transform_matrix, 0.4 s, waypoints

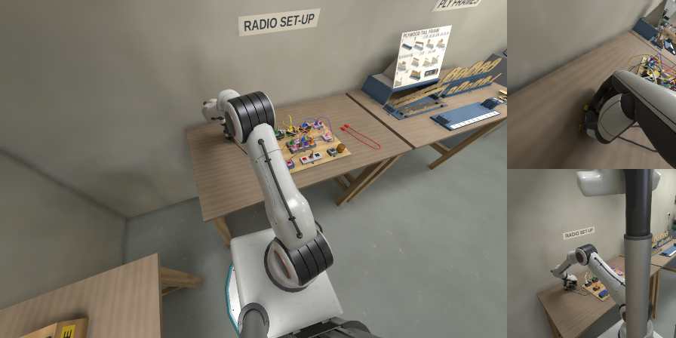R 785 63 -1, 14 12 -98, 36 -93 -6, 2, tips 25 50 153, 25 85 157, 9 62 105, -14 57 94, -30 55 84. Base. Camera 12 139 715, 57 -15 -81, -25 -97 0
matrix: 0.923 0.358 0.140 0.785 0.343 -0.932 0.122 0.063 0.174 -0.065 -0.983 -0.001; gripper: 0.002; thumb: 0.025 0.050 0.153; index: 0.025 0.085 0.157; middle: 0.009 0.062 0.105; ring: -0.014 0.057 0.094; little: -0.030 0.055 0.084
base: 0.000 0.000 0.000

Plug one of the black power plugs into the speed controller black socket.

matrix: 0.923 0.358 0.143 0.783 0.345 -0.932 0.107 0.063 0.171 -0.050 -0.984 -0.008; gripper: 0.000; thumb: 0.025 0.054 0.152; index: 0.026 0.078 0.154; middle: 0.009 0.061 0.101; ring: -0.014 0.057 0.090; little: -0.029 0.056 0.080
